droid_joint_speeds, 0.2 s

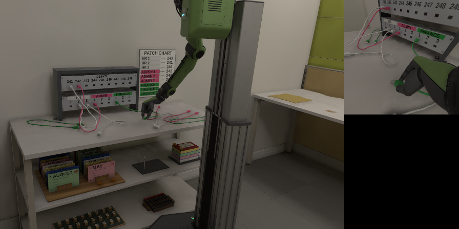R joints -35 35 60 11 88, 179 -467 798, 28 33 -90, 66 -75 -7, 4, tips 15 32 124, 16 57 126, 7 44 66, -10 41 58. Torso joints 920. Base. Camera 525 1198 1352, -28 -91 -30, -96 27 7

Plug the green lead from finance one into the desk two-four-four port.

[-0.33, 0.32, 0.70, -1.00, 0.92, 1.00, 0.008, 0.036, -0.023, 0.012, -0.033, -0.024, 0.000, 0.001, -0.014, 0.000, 0.000, 0.000, 0.000, 0.000, 0.000, 0.00]
